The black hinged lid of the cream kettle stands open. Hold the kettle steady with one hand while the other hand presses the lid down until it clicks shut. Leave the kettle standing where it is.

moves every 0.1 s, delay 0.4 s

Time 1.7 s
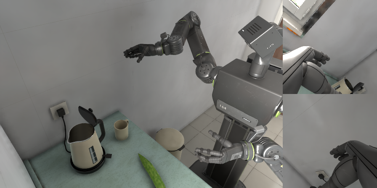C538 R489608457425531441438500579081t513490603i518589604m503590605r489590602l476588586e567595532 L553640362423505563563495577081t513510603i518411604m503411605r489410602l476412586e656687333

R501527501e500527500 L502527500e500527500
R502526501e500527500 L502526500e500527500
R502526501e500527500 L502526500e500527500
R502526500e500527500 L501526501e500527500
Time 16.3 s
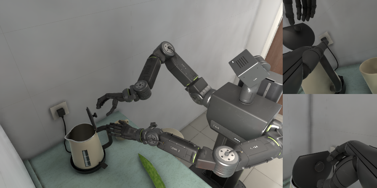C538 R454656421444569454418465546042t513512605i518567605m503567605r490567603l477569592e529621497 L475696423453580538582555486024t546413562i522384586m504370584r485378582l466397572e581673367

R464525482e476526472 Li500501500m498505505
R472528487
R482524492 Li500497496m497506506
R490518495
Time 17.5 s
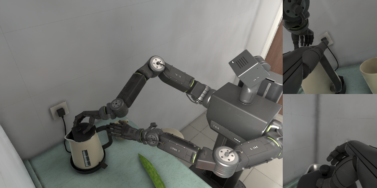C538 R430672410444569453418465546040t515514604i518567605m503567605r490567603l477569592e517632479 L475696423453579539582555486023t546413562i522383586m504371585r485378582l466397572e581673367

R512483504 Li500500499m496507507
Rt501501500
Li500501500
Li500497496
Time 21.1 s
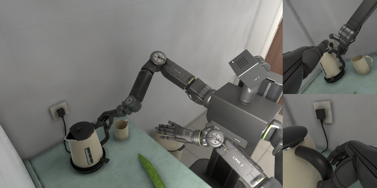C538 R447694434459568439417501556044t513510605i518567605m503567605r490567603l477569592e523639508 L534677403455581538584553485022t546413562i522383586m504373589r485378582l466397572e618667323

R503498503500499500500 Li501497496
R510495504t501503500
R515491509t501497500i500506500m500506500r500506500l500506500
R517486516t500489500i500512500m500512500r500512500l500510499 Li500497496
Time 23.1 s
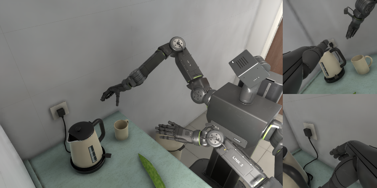C538 R457674460466568435412501547081t513490603i518588605m503589606r490590602l477585587e550623522 L534677403455581538584553485023t546413562i522382584m504373588r485378582l466397572e618667323

Li500497496
hold
hold
Lm500498497
hold
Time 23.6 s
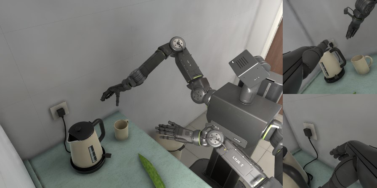C538 R457674460466568435412501547081t513490603i518588605m503589606r490590602l477585587e550623522 L534677403455581538584553485022t546413562i522383586m504373588r485378582l466397572e618667323

hold
Li500501500m500498497
Li500498497
hold
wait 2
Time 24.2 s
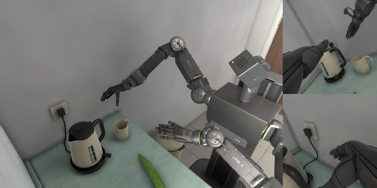C538 R457674460466568435412501547081t513490603i518588605m503589606r490590602l477585587e550623522 L534677403455581538584553485023t546413562i522382585m504373588r485378582l466397572e618667323

hold
hold
hold
hold
hold
Li500501500
Li501498497
hold
hold
Li500497496
hold
hold
hold
hold
hold
hold
hold
hold
hold
hold
hold
Li500501500
Li500498497
hold
hold
hold
hold
hold
hold
hold
hold
hold
hold
hold
hold
Li500501500
Li501498497
hold
hold
Li500497496
hold
Lm500498497
hold
hold
Lm500498497
hold
hold
hold
hold
hold
Li500501500
Li500498497
hold
hold
hold
hold
hold
hold
hold
hold
hold
hold
hold
hold
hold
Li500501500
Li501498497
hold
hold
Li500497496
hold
hold
hold
hold
hold
hold
hold
hold
hold
hold
Li500501500
Li500498497
hold
hold
hold
hold
hold
hold
hold
hold
hold
hold
Lm500499498
hold
Lm500498497
Lm500498497
Li500501500
Li500498497
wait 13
Li500501500
Li501498497
hold
hold
hold
hold
hold
hold
hold
hold
hold
hold
hold
Li500501500
Li500498497
Li500497496
hold
hold
hold
hold
Li500501500
Li500498497
done
